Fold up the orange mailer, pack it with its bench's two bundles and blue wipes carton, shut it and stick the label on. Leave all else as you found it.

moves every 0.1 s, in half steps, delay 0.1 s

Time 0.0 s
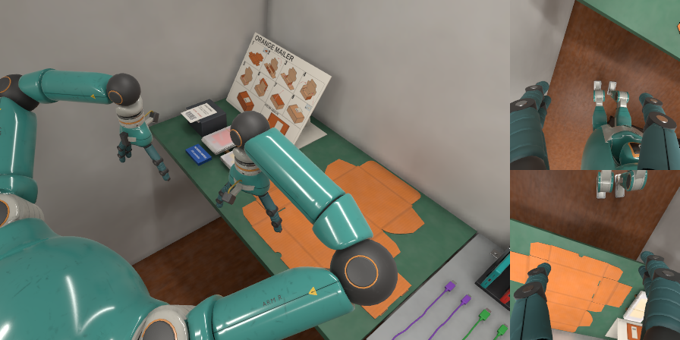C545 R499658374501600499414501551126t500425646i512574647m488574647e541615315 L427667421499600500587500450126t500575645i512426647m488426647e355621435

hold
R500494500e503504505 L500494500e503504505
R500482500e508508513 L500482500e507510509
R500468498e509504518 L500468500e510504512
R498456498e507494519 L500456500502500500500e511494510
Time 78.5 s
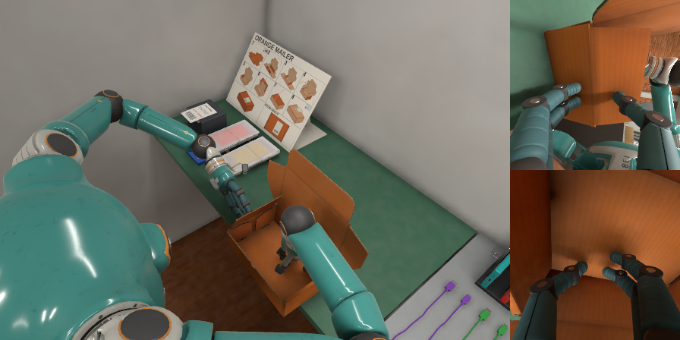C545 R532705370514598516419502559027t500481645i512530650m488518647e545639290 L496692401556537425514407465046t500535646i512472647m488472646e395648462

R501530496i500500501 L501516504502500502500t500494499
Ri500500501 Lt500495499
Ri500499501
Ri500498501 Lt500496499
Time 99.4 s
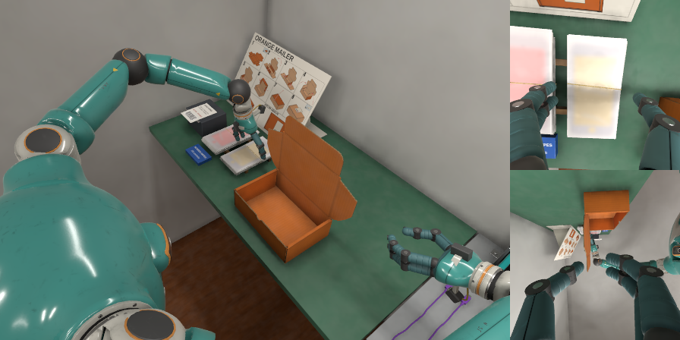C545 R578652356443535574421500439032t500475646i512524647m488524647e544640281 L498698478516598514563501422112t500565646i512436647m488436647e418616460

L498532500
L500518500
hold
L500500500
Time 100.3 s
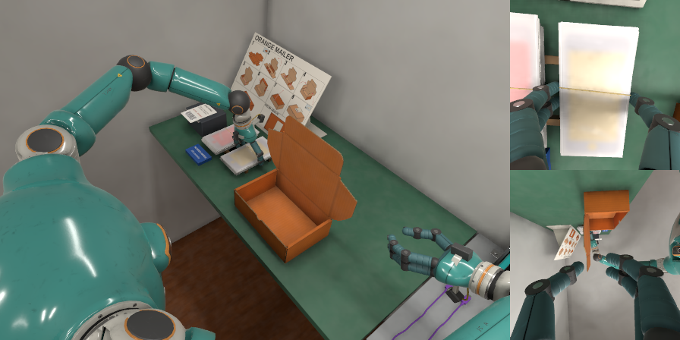C545 R579652356443534574421500439032t500475646i512524647m488524647e544640281 L498706478516598514563501422093t500555646i512445647m488445646e419620460

Lt500503501i500501500m500503501
Lt500495502i500504501m500508501
Lt500487501i500511501m500514500
Lt500485501i500512501m500514500
Lt500483499i500515499m500517499
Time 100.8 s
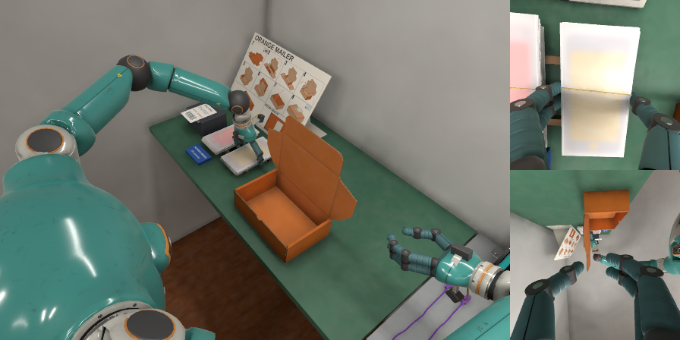C545 R578652356443534574421500439032t500475646i512524647m488524647e544640281 L498705478516598514563501422091t500556647i512448647m488448647e419620460

hold
hold
Lt500482500i500512500
Lm500515500
hold
L500498500
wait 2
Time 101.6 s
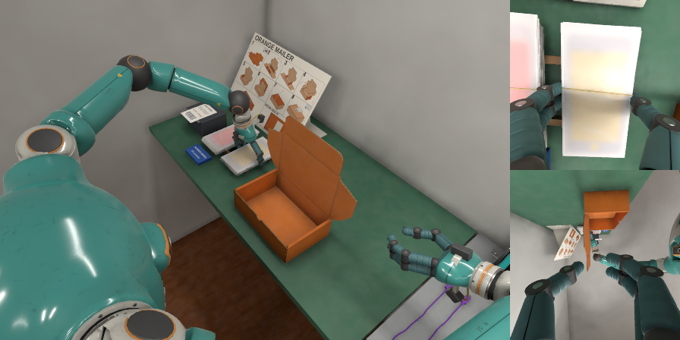C545 R579652356443534574421500439032t500475646i512524647m488524647e544640281 L498706478516598514563501422090t500557646i512450647m488450647e419620460

L500486500
L498470498500498500500
R500500500 L488446486500490500500
L478432472500478500500e476448500
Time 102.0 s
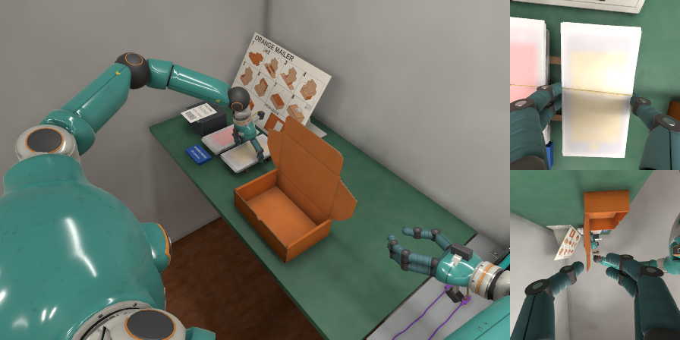C545 R579652356443534574421500439032t500475646i512524647m488524647e544640281 L497701478516598514564501423090t500557646i512450647m488450647e419618461

L477442464500460500500e484454497
L480464458498446500500e497468495
L483478457498440500500e505478495
L487480457500438500500
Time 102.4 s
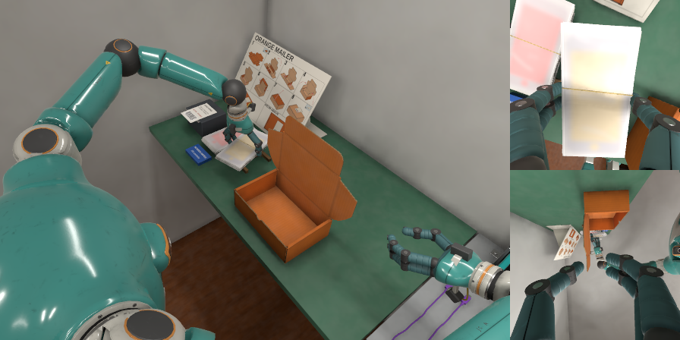C545 R578652356443534574421500439032t500475646i512524647m488524647e544640281 L492690470511598519586500448090t500557646i512450647m488450647e415609460

L491482456500438500500
L494484452498438502500
L501486445498438502500
L510488441500438500500
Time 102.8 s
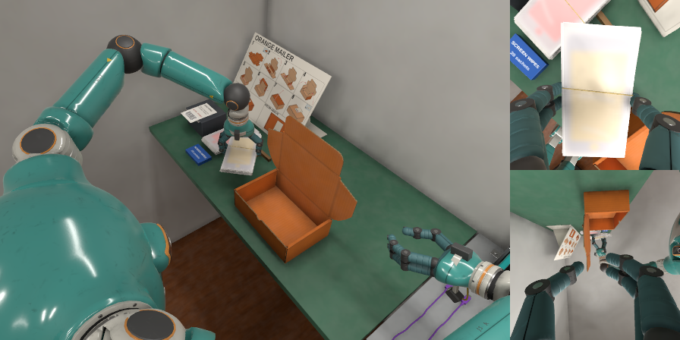C545 R578652356443534574421500439032t500475646i512524647m488524647e545640281 L490687461503598521599500487090t500557646i512450647m488450647e418606459

L523490433500438500500
L534494427498438500500e568492468
L543496422498442500500
L547496421500448500500
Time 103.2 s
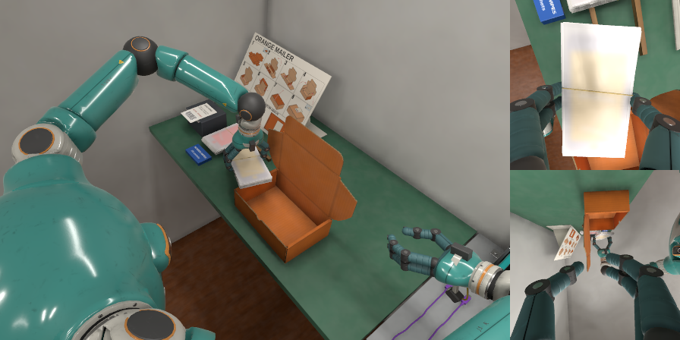C545 R579652356443535574421500439032t500475646i512524647m488524647e545641281 L496685444492598520592500540090t500557646i512450647m488450647e430604453

L553498421500464500500
L559500422500480500500
L563502425
L567502426
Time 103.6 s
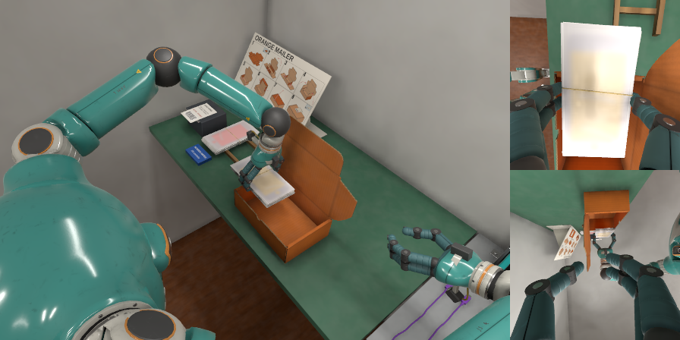C545 R579652356443535574421500439032t500475646i512524647m488524647e545641281 L508685427487598518580500560090t500557646i512450647m488450647e446606443

L566502428
L561502433
L537500459
hold
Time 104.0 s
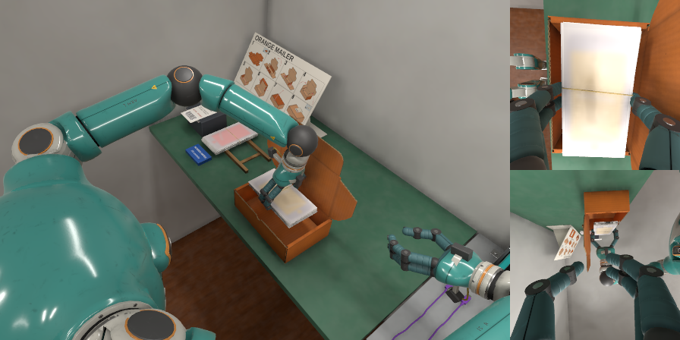C545 R579652356443534574421500439032t500475646i512524647m488524647e545641281 L521685411487598518580500560090t500557646i512450647m488450647e460610429

hold
hold
L500500500
hold
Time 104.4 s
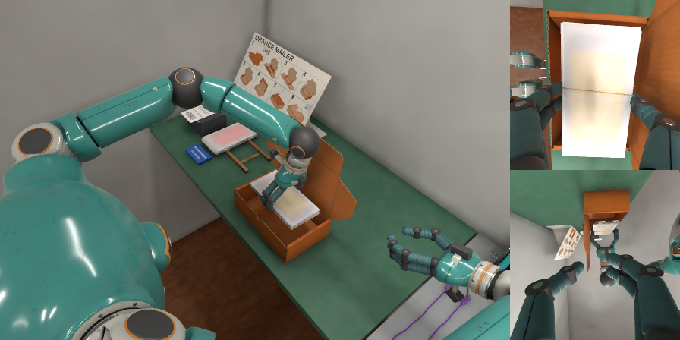C545 R579652356443534574421500439032t500475646i512524647m488524647e545641281 L522685411487598518580500560090t500557646i512450647m488450647e461610427

hold
L500500500
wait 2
L504536499
L506570499
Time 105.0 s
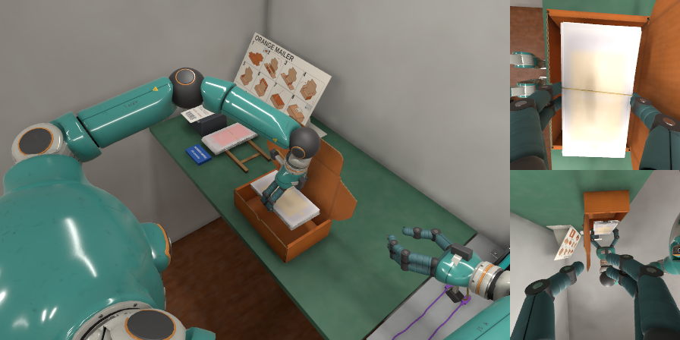C545 R579652356443534574421500439032t500475646i512524647m488524647e545641281 L522686411488598518580499560090t500557646i512450647m488450647e461610427

L502580500
L502568502
L500556500
L500538500
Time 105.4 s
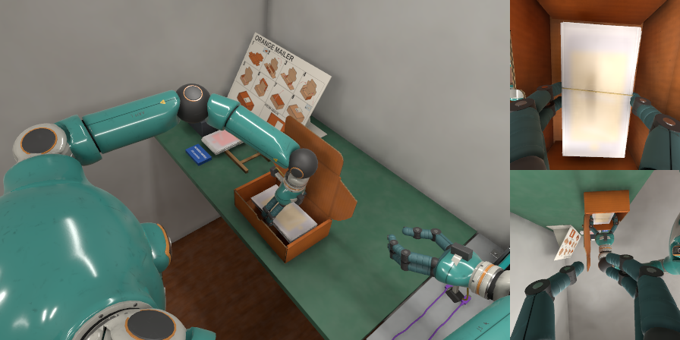C545 R579652356443534574421500439032t500475646i512524647m488524647e545641281 L522703411487598518580500560090t500557646i512450647m488450647e463619426

L500526500
L500522500
hold
hold
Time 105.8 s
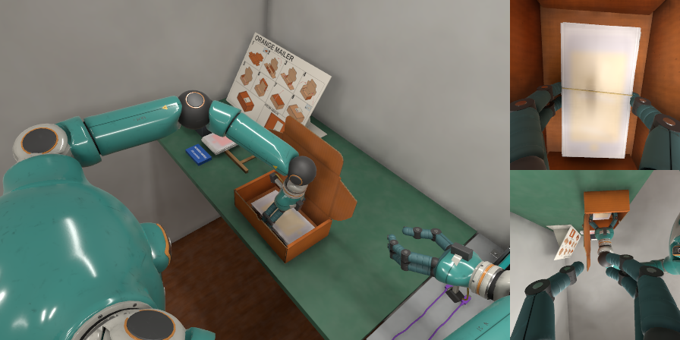C545 R578651356443534574421500439032t500475646i512524647m488524647e545640281 L523707411487598517580500560090t500556646i512450647m488449646e464623425

hold
hold
L500500500500500500500
hold
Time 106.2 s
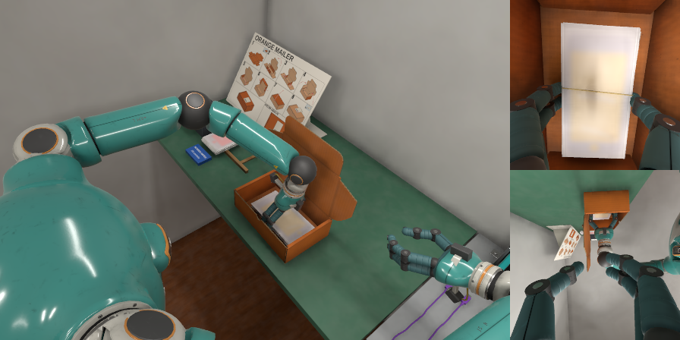C545 R578652356443534574421500439032t500475646i512524647m488524647e545641281 L522707411487598516580501559090t500556646i512450647m488450646e464624425

hold
hold
L500500500500500500500
hold
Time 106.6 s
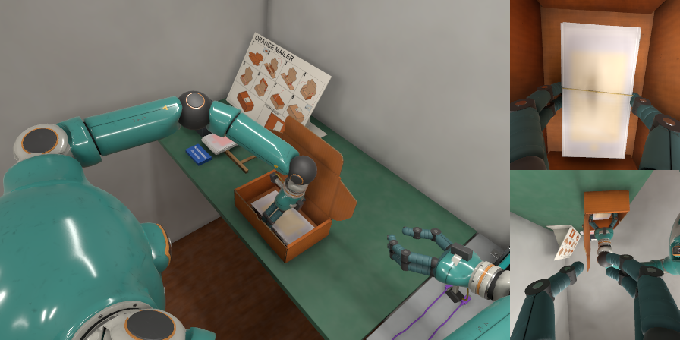C545 R578652356443534574421500439032t500475646i512524647m488524647e545641281 L522707411486598516580501559090t500556646i512450647m488449647e464624425

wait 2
Lt500483501i500511500m500514500
Lt500491501i500505500m500507500
Lt500501500i500499500m500499500
Lt500501500i500498500m500498500
Lt500502500i500497500m500497500
Lt500503500i500496500m500496500
Lt500506500i500493500m500492500
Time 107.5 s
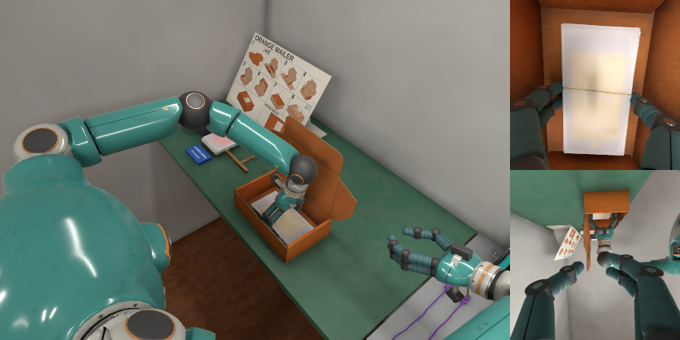C545 R579652356443534574421500439032t500475646i512524647m488524647e545641281 L522707411486598516580502559094t500559646i512448647m488447646e464624425

Lt500503500
Lt500501500i500496500m500496500
Lt500498500
hold
L500488500502498498500
